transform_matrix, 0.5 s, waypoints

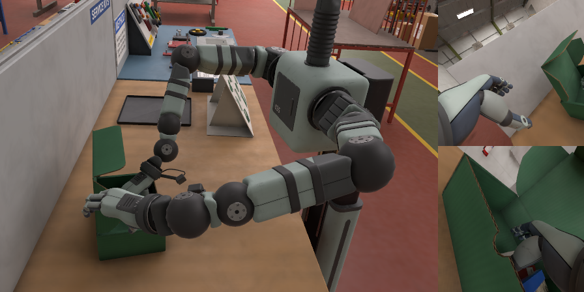R 568 42 31, 19 12 -98, 84 49 22, 81, tips 14 -11 103, 18 89 104, 4 90 105, -11 90 102. L 614 325 260, 26 -48 -84, -77 42 -48, 70, tips 13 2 104, 17 -81 105, 3 -81 105, -10 -81 102. Base. Camera 606 914 747, -26 -83 -49, -96 27 7
right matrix: -0.508 0.841 0.188 0.568 0.862 0.494 0.117 0.042 0.005 0.221 -0.975 0.031; gripper: 0.081; thumb: 0.014 -0.011 0.103; index: 0.018 0.089 0.104; middle: 0.004 0.090 0.105; ring: -0.011 0.090 0.102
left matrix: -0.584 -0.768 0.262 0.614 -0.770 0.423 -0.478 0.325 0.256 -0.481 -0.838 0.260; gripper: 0.070; thumb: 0.013 0.002 0.104; index: 0.017 -0.081 0.105; middle: 0.003 -0.081 0.105; ring: -0.010 -0.081 0.102
base: 0.000 0.000 0.000

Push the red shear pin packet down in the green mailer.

right matrix: -0.509 0.840 0.188 0.576 0.861 0.496 0.116 0.039 0.004 0.221 -0.975 0.031; thumb: 0.012 -0.010 0.103; ring: -0.011 0.091 0.102
left matrix: -0.584 -0.768 0.262 0.614 -0.770 0.422 -0.479 0.324 0.257 -0.482 -0.838 0.260; middle: 0.003 -0.080 0.105; ring: -0.010 -0.082 0.102
